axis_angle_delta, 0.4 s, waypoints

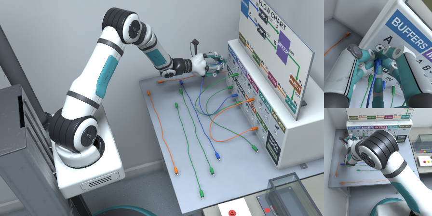R 714 323 164, 97 -6 -22, -12 -95 -30, 7, tips 0 -13 144, 12 -4 143, 6 9 143, -6 9 143, -11 -4 143. Camera 163 -771 1170, 16 68 -72, 94 -33 -10

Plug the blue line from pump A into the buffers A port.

position: 1.3 -0.1 -0.1; rotation: 0.34 -0.84 -0.42 1.2; gripper: 0.0; thumb: 0.0 1.0 -0.5; index: -1.4 0.5 -0.9; middle: -0.8 -1.3 -1.0; ring: 0.7 -1.0 -0.7; little: 1.3 0.4 -0.8
